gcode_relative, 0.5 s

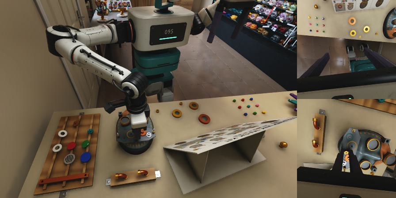R 495 -293 101, 0 0 -100, -99 16 0, 19. L 332 170 379, 0 0 -100, 0 -100 0, 128. Base. Camera 791 -383 610, -65 29 -70, 38 93 4

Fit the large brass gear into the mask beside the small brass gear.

T1 G91 G1 X-24.5 Y-30.7 Z37.5 A1.3 B-0.3 C0.0 S22.6
